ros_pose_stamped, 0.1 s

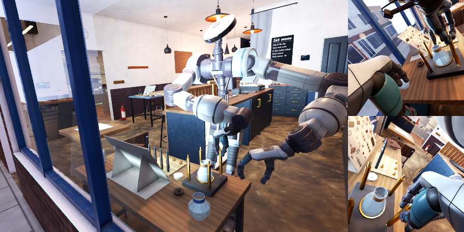R 437 215 901, -2 -5 -100, -35 -94 5, 6, tips 22 44 153, 33 69 154, 9 71 154. L 569 432 892, 13 -23 -96, -47 84 -26, 68, tips 21 -14 153, 34 -102 155, 9 -102 154. Base. Camera 1310 658 1338, -73 -65 -22, -65 76 -6
right_pose: {position: {x: 0.4367, y: 0.2152, z: 0.9010}, orientation: {x: 0.984, y: -0.177, z: -0.005, w: 0.025}}
right_gripper: {position: 0.0056}
right_thumb: {thumb_x: 0.0216, thumb_y: 0.0437, thumb_z: 0.1528}
right_index: {index_x: 0.0333, index_y: 0.0687, index_z: 0.1545}
right_middle: {middle_x: 0.0085, middle_y: 0.0708, middle_z: 0.1541}
left_pose: {position: {x: 0.5690, y: 0.4319, z: 0.8921}, orientation: {x: -0.251, y: 0.959, z: -0.129, w: 0.032}}
left_gripper: {position: 0.0677}
left_thumb: {thumb_x: 0.0213, thumb_y: -0.0140, thumb_z: 0.1532}
left_index: {index_x: 0.0336, index_y: -0.1020, index_z: 0.1546}
left_middle: {middle_x: 0.0087, middle_y: -0.1022, middle_z: 0.1545}
base: {forward: 0.0000, left: 0.0000, turn_left: 0.000}

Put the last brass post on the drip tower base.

right_pose: {position: {x: 0.4367, y: 0.2151, z: 0.8997}, orientation: {x: 0.984, y: -0.177, z: -0.004, w: 0.024}}
right_gripper: {position: 0.0000}
right_thumb: {thumb_x: 0.0227, thumb_y: 0.0599, thumb_z: 0.1478}
right_index: {index_x: 0.0322, index_y: 0.0615, index_z: 0.1521}
right_middle: {middle_x: 0.0080, middle_y: 0.0632, middle_z: 0.1507}
left_pose: {position: {x: 0.5688, y: 0.4318, z: 0.8919}, orientation: {x: -0.251, y: 0.959, z: -0.129, w: 0.032}}
left_gripper: {position: 0.0679}
left_thumb: {thumb_x: 0.0213, thumb_y: -0.0141, thumb_z: 0.1533}
left_index: {index_x: 0.0336, index_y: -0.1022, index_z: 0.1546}
base: {forward: 0.0002, left: 0.0001, turn_left: 0.000}
